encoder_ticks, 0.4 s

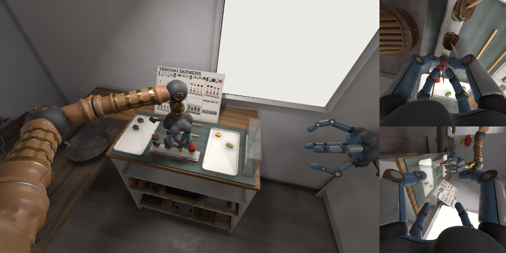R joints 87 50 -67 99 122 -95 -22, 561 -392 260, 12 94 -33, 73 14 67, 112, tips 0 -66 179, 66 0 179, 0 66 178, -66 0 178. L joints 39 78 -91 106 78 -93 -58, 651 124 120, 0 1 -100, 57 82 1, 25, tips 0 21 179, 23 0 179, 1 -23 179, -23 -1 179. Torso joints 352. Base. Head 7 45. Camera 117 8 759, 70 9 -71, 12 -99 0
3037,2622,1282,3177,3436,969,1795,112,0,-66,179,66,0,179,0,66,178,-66,0,178,2496,2930,1018,3255,2930,989,1388,25,0,21,179,23,0,179,1,-23,179,-23,-1,179,352,0,0,2048,2127,2556

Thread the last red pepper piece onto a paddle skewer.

3037,2622,1282,3177,3436,969,1795,112,0,-65,179,66,0,178,0,66,178,-66,0,178,2496,2930,1018,3255,2931,988,1389,29,0,24,179,25,0,179,1,-26,179,-25,-1,179,352,0,0,2048,2127,2556
